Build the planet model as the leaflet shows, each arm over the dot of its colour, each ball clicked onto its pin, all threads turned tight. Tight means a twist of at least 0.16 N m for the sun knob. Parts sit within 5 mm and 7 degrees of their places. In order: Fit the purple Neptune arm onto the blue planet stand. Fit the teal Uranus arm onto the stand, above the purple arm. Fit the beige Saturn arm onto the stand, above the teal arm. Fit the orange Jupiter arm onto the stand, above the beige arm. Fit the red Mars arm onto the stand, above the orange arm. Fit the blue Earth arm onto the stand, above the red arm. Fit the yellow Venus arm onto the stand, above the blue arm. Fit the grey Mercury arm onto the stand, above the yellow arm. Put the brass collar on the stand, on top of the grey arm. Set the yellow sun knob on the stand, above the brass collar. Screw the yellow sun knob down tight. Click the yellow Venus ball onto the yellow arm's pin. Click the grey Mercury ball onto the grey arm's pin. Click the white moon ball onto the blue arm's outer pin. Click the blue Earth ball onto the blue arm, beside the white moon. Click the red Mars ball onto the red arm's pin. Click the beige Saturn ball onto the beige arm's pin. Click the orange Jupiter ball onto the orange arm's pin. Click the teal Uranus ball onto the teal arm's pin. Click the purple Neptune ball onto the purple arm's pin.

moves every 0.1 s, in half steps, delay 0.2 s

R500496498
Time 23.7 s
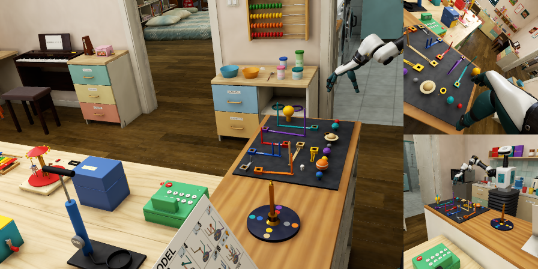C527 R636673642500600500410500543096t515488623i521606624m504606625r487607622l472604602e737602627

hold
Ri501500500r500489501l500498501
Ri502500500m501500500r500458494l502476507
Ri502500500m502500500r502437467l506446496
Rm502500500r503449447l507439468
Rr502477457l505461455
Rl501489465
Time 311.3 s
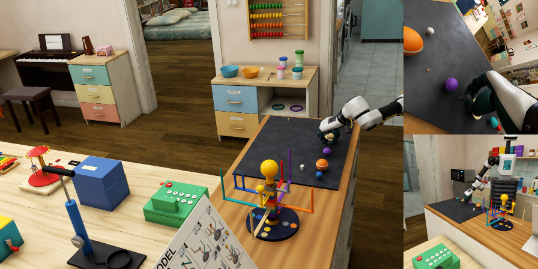C527 R612713605513595527410500543009t515533624i524558626m506557625r490541558l479540552e704672607

R462404428500464500500r499501499l500501499
R455412412502456500500
R451426404502452498500
R446434397500448498500
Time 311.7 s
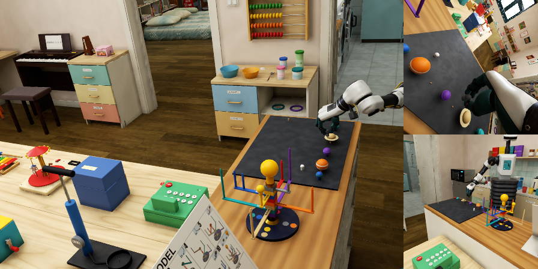C527 R605693593506595530402500520009t515533624i524558626m506557625r490542556l478541551e694674605

R442440394500446500500
R442446394500444500500
R443452392500442500500
R443458392500442500500
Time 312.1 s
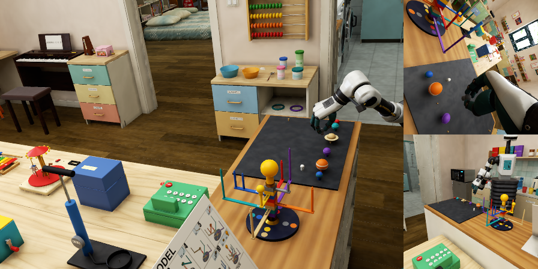C527 R594682575496595530401500488009t515533624i524558626m506557625r490542556l478541551e682682585

R443460390500440502500t503518494i498488495m499492496r500501500
R443464390500440502500t503520493i498487495m499491496
R443468390500440502500t503523491i497486494m499490495
R441470390500440500500
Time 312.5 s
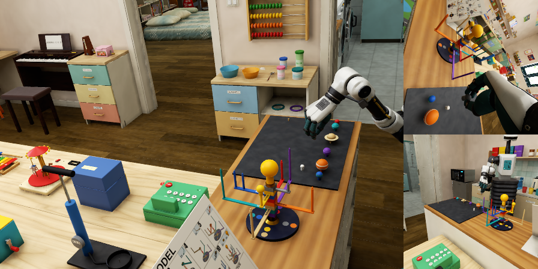C527 R580673550483595526417500445008t514533624i524557626m506557625r490543556l478541551e663680557

R441472390500442500500
R439476387500440502500
R441480390498440502500
R441484390498438502500
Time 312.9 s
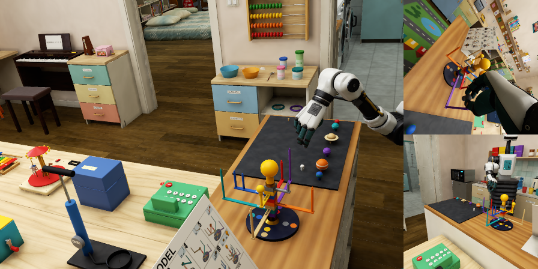C527 R567668528474595517446501416008t514534624i523558625m505557625r490543556l478541551e650671543

R443488392498442502500
R444494396500444502500
R451502410500452502500
R462510428500460502500
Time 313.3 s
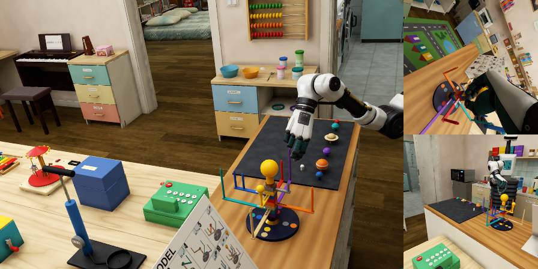C527 R555666508470595506480500402008t514534624i523558626m505557625r490543556l478541551e641661536

R474514451498472500500
R487516473498484500500
R496514489
Rt504519493i498487495m501493497
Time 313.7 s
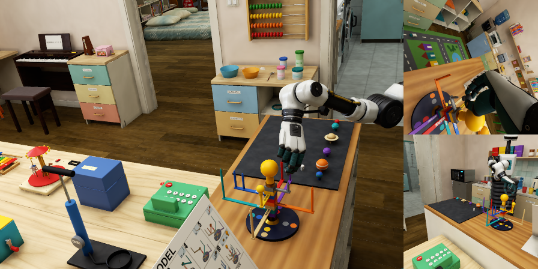C527 R547669494470595498506500400008t514534624i523558626m505557625r490543556l478541551e632647531

R502500498500500502500t504515495i498489496m501495498
hold
Ri498489496
hold
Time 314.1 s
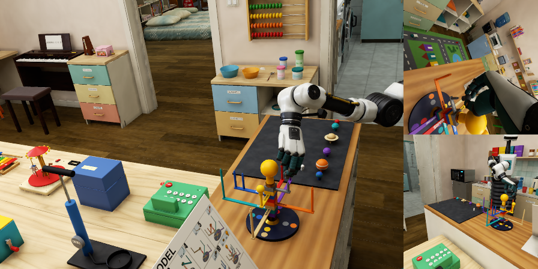C527 R547670493469595497508500400009t514533624i523558626m506557625r490543556l478541551e631645531

hold
R504496501
hold
hold
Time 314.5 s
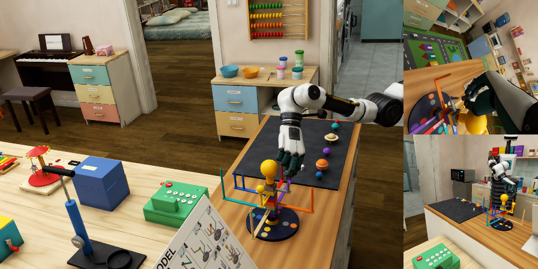C527 R547670493469595497508500400009t515533624i524558626m506557625r490543556l478541551e631646531

R504496499
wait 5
R502498498498500500500
R502500498496500499500
R502502500494500499500
R504502501492500499500
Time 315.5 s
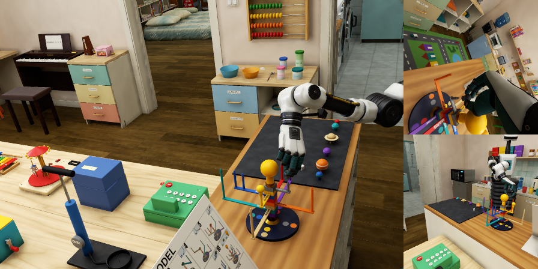C527 R547670494469595497508499400009t515533624i524558626m506557625r490543556l478541551e631646531

R504504501492500499500
R504506501492500499500
R502512498494500499500
R502518498
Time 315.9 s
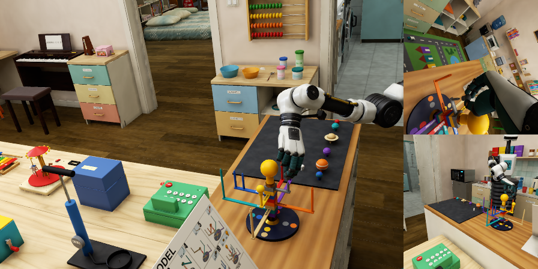C527 R547672494470595492507494400009t515533624i524558626m506557625r490543556l478541551e632647533

R504518499
R504512499
hold
hold
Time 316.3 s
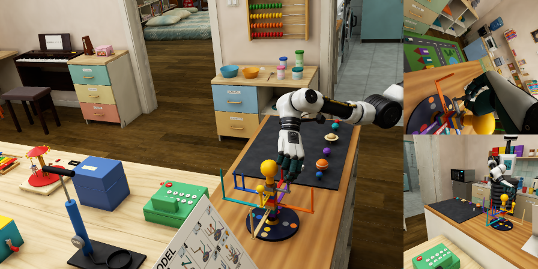C527 R547675494471595490507492401009t515533624i524558626m506557625r490543556l478541551e632649534

hold
hold
R502500498500500502500i497488495
R505506497501500504500
R505510497503500505500
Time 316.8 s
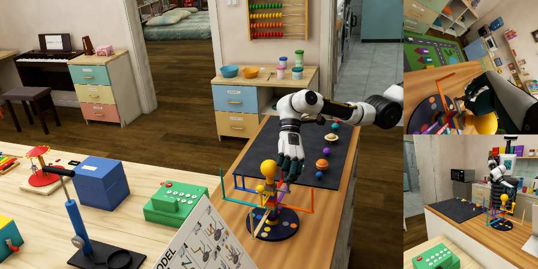C527 R547676494470595490507492401009t515533624i524558626m506557625r490543556l478541551e632649534

R505514497503500505500t504516495i498487495
R504520499t504519493m500493497
R504524499502500502500t504522492i498486494
R502526498t505523492i497485494m500492497
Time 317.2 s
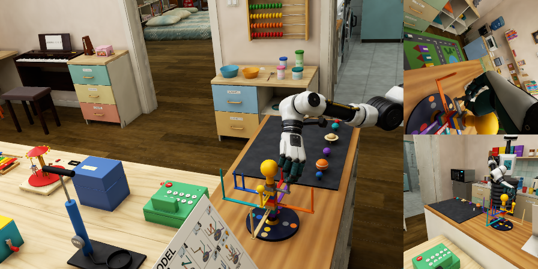C527 R548677493467594491508493401009t514533624i524557625m506557625r490543556l478541551e634651533

R502528498
R502528498502500498500
Rt503523491i497489496m499491495
R502528500
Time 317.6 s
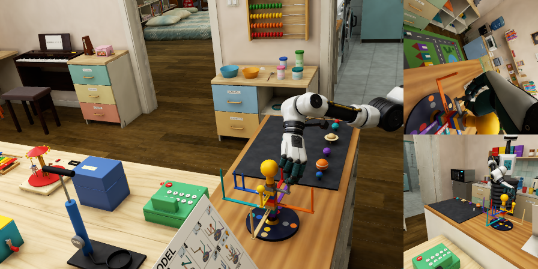C527 R548678493465593491508493401008t514533624i524557625m507557625r490543556l478541551e635652533

R500526500
R500512500501500494500
R498498502499500492500
R496490501498500489500
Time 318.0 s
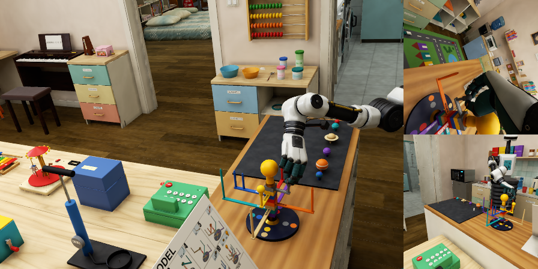C527 R548678493464593491508493401008t513534624i523557625m506557624r490543556l478541551e635652533

R496486501498500491500
R500488502
R504492501t503516495i499491497m500493498
hold
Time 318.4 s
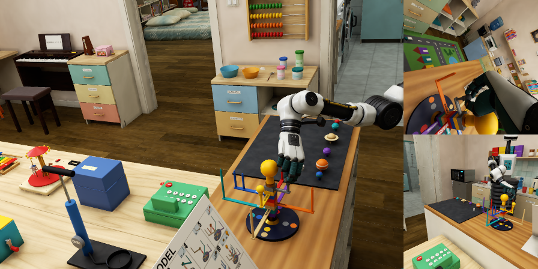C527 R547677493470595490507491401008t514534624i523558626m506557624r490543556l478541551e633650534

Rm500493497
Rt502516495
hold
Rt502512496i498494497m500495497
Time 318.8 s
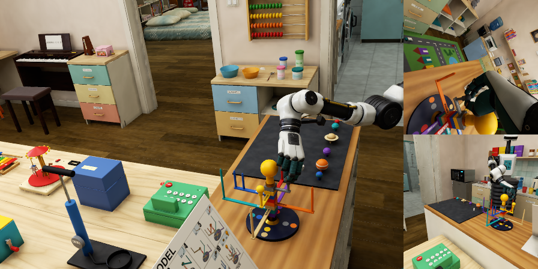C527 R547676494470595490507491401009t514533624i524557626m506557625r490543556l478541551e632649534

Rt501504499i499498499m500498499
R502494498t500499500i500501500m500501500
Rt500497500i500503500m500503500
R502492498t500496500i500505500m500505500
Rt501488500i501515500m500515500r500498504l500499504
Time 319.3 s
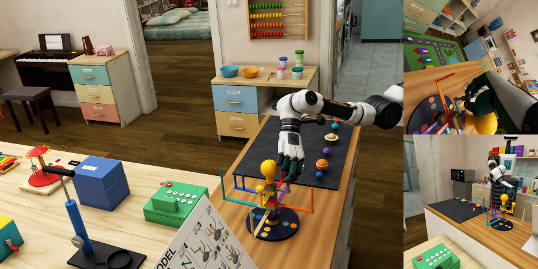C527 R547676494470595490507491401012t514531624i524558625m506558625r490543556l478541551e632649534

R502490498t501492500i500512500m500512500r500499503l500499503
R504482499i499507500m500507500r500498507l501498506
R504470499i499501500l500500503
R506454503r500500504l500500503
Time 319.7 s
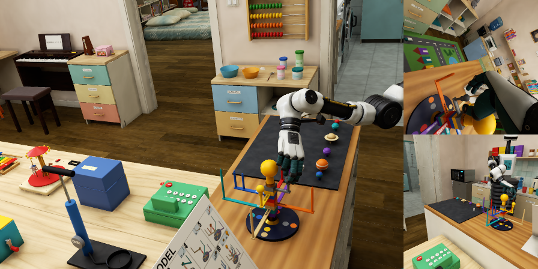C527 R547675494470595490507491401034t514522624i525571625m506571625r490541559l478540554e632649534

R508442512500504498500r500500502l500500502
R516446535501514494500r500500502
R523462561503524492500
R532480591504534489500l501500501
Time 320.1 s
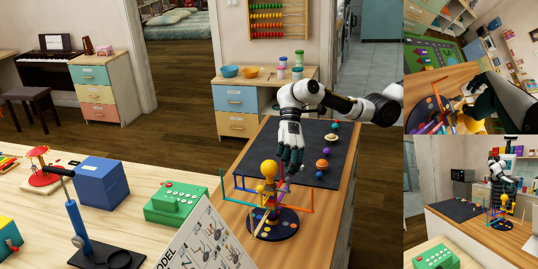C527 R548666495471595490505491401034t514522624i524571625m506571625r490541564l478540558e631647534

R539490609503542486500r500500501
R542504617501546486500
R543514618501546486500
R542524615499544486500
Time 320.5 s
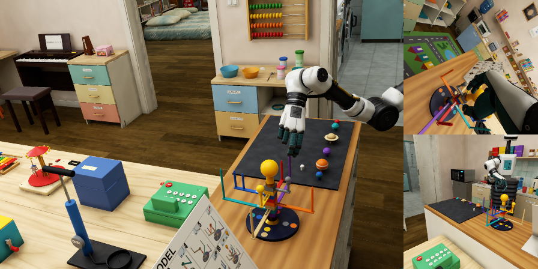C527 R555662515477597498479493402034t514522624i524571625m506571625r490540566l479540559e634655543

R540532613499544486500
R540542613499542486500
R539550609497540485500
R538560605496540487500
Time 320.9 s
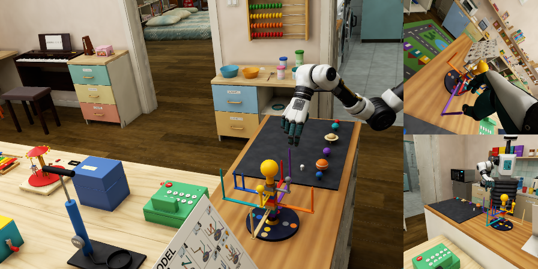C527 R564670541488599503447496415034t514522624i524571625m506571625r490540566l479540559e645668569

R535570596496536489500
R533584587496534491500
R527592574495528493500
R522598557497522495500
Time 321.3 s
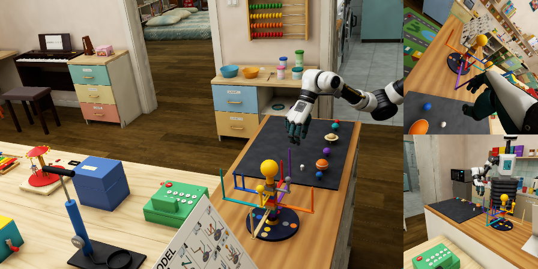C527 R571682559496600502428499430034t514522624i524571625m506571625r490540566l479540559e656670588

R517598542497516495500
R509588526498510498500
R506570513500506500500
R504548503
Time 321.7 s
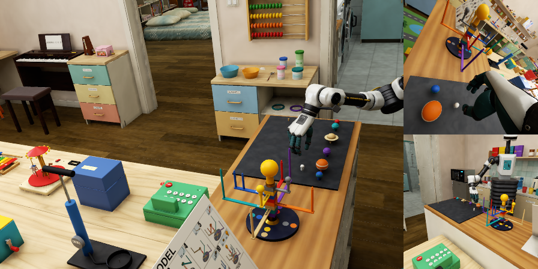C527 R575702571500600499419500441034t514522624i524571625m506571625r490540566l479540559e669670600

R502528500
R500512500
R500502498500500500500
hold
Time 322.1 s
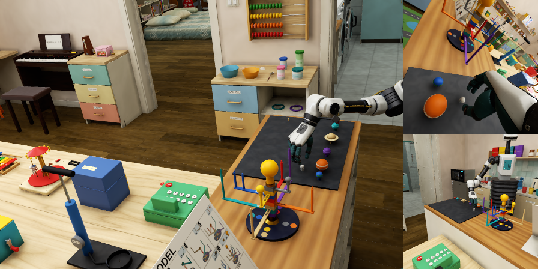C527 R576711572500600500418500443034t514522624i524571625m506571625r490540566l479540559e673673598

hold
hold
hold
R500496498
hold
R500496498
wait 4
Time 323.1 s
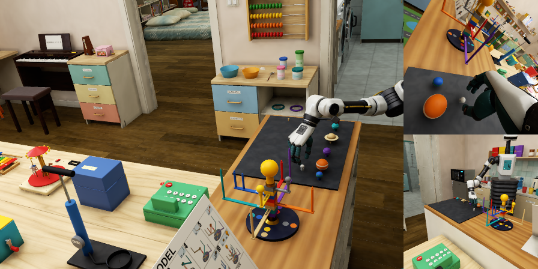C527 R576712572500600499418500443034t514522624i524571625m506571625r490540566l479540559e673673598

hold
R500506498t501505500i500495500m500496500
R500518498
R500526498502502500500i500495500m500496500
R502528498t500503500i500495500m500496500
R502522498t500503500i500495500m500496500
R500512498t500503500i500495500m500496500
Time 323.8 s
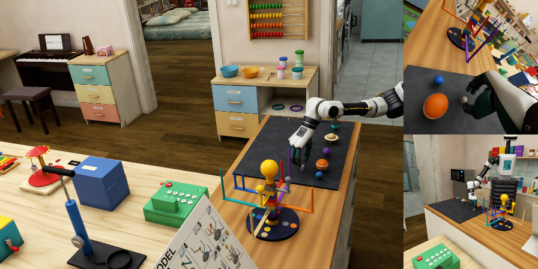C527 R575715572500600500418500443025t515526624i524567625m506567625r490540566l479540559e673674596

R500504498t500504500i500494500m500496500
R502502498t500504500i500494500m500496500
Rt500504500i500494500m500496500
Rt500504500i500494499m500496500
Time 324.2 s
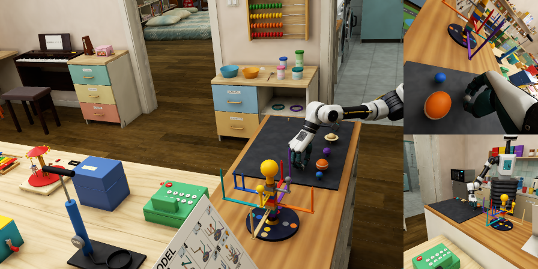C527 R575719572500600500417500444017t515530624i524560626m506562625r490540566l479540559e673675594

Rt500499500i500499499m500496500
Rm500496500
Rm500495500
Rt500506499i499498500m500499500
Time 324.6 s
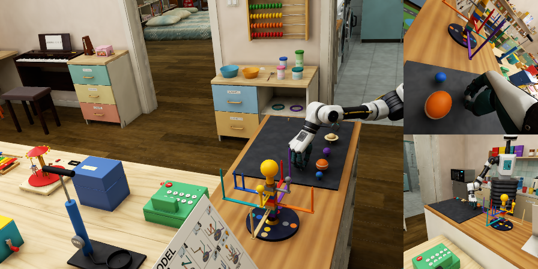C527 R576719572500600500417500444010t515531625i524556625m506557625r490540566l479540559e674675594

Rt501515496i498494499m499497498r500500498l500500498
Rt501516495i498494498m499496497r500500497
Rt502516495i498492497m499493496l501500497
Ri499491496r500500497
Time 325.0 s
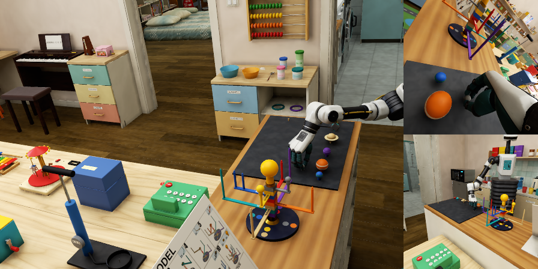C527 R576719572500600500417500444008t515533624i524556626m506556625r490540566l479540559e674675594

Rt502515495m500492496r500500497l501501498
Rl500500498
R500494498t502516495i498492497m500493497r500500497l500500498
R500486498
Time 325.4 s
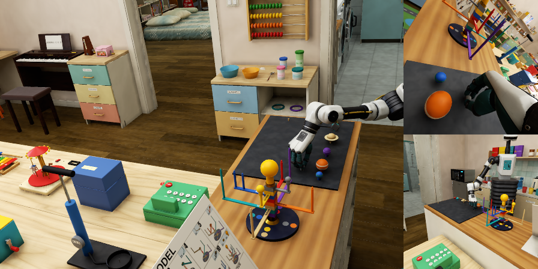C527 R576719572500600500417500444006t515534624i524555625m506556625r490540562l479540556e674675594

R500472498r500501497l500501498
R500448498
R496426497
R488404498500504500500r500501498l500501498
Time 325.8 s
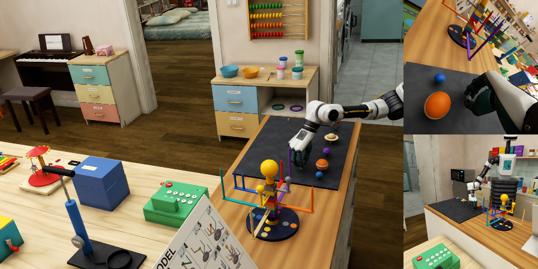C527 R575717572500600500417500444006t515534624i524555625m506556625r490540559l479540553e673675595

R478388496500508500500
R467386494500512498500
R452390493500514498500t502515495r499501499
R434398492500518500500
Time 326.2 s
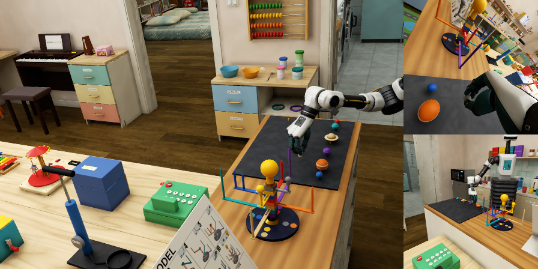C527 R572696572499600500415500447006t515534624i524555625m506556625r490542556l478542551e666669599

R425410490500524500500
R417426489500526500500
R419442489500526500500t502518494i497490496m500491496r500501500
R428458491500522500500t503520493i497489496m500490495
